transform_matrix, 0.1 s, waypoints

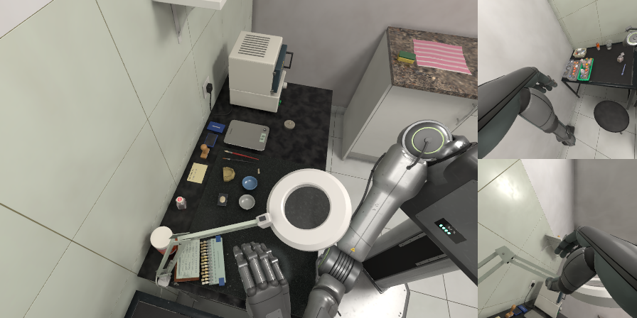R 661 -259 416, -11 -92 -36, -12 -35 93, 60, tips 17 17 148, 25 95 149, 5 94 149, -15 95 145, -33 98 130. L 449 409 622, 0 0 -100, -100 0 0, 114, tips 18 13 147, 25 -124 148, 5 -124 149, -15 -125 145, -33 -123 122. Camera 734 -150 1060, -28 -48 -83, -87 50 0
right matrix: 0.987 -0.116 -0.114 0.661 -0.148 -0.352 -0.924 -0.259 0.067 0.929 -0.365 0.416; gripper: 0.060; thumb: 0.017 0.017 0.148; index: 0.025 0.095 0.149; middle: 0.005 0.094 0.149; ring: -0.015 0.095 0.145; little: -0.033 0.098 0.130
left matrix: 0.002 -1.000 -0.001 0.449 -1.000 -0.002 -0.002 0.409 0.002 0.001 -1.000 0.622; gripper: 0.114; thumb: 0.018 0.013 0.147; index: 0.025 -0.124 0.148; middle: 0.005 -0.124 0.149; ring: -0.015 -0.125 0.145; little: -0.033 -0.123 0.122

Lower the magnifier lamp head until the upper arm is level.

done
